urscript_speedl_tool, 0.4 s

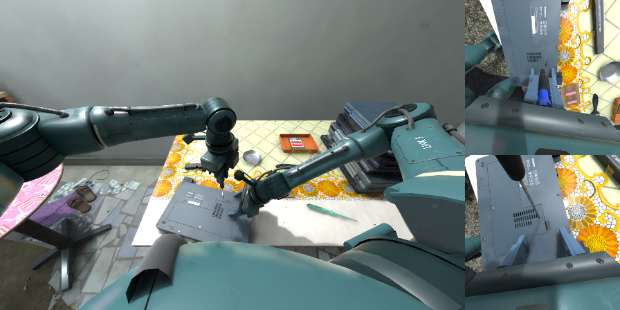R 7 533 279, -55 82 16, 26 -1 97, 66. L -30 382 289, 0 100 0, 49 0 87, 17. Base. Head -20 45. Camera 572, 0 71 71, 100 0 0

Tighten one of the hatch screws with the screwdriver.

speedl(in_tool([0.000, 0.000, 0.000, 0.00, 0.00, 0.00]), a=5) # right
rq_move(103) # right
speedl(in_tool([0.001, 0.004, 0.009, 0.00, 0.00, -0.86]), a=5) # left
rq_move(255) # left
set_base([0.000, 0.000, 0.000])
set_head([0.00, 0.00])
